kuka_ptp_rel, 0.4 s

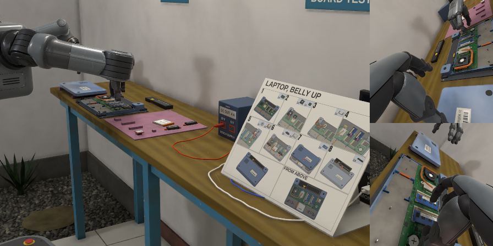R joints 55 64 -64 122 74 -39 4, 521 -31 49, 4 14 -99, 42 90 15, 29, tips 18 15 109, 27 76 110, 6 44 75, -13 40 66. L joints 30 71 -14 91 115 -71 -53, 592 319 122, 11 -24 -97, -38 89 -26, 96, tips 17 13 122, 29 -106 123, 6 -107 125, -18 -107 121. Torso joints 567. Base. Camera -518 -1682 490, 63 73 -27, 76 -65 0

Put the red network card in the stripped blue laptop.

R: PTP_REL {A1 -2.95, A2 13.97, A3 5.42, A4 6.15, A5 15.72, A6 -0.65, A7 -12.79}
R: GRIP(21.3)
R: SET_thumb({thumb_x 0.0, thumb_y 2.4, thumb_z 0.2})
R: SET_index({index_x 0.4, index_y -3.1, index_z -0.8})
L: PTP_REL {A1 0.32, A2 -0.31, A3 -0.28, A4 -0.48, A5 -0.17, A6 -0.14, A7 -0.14}
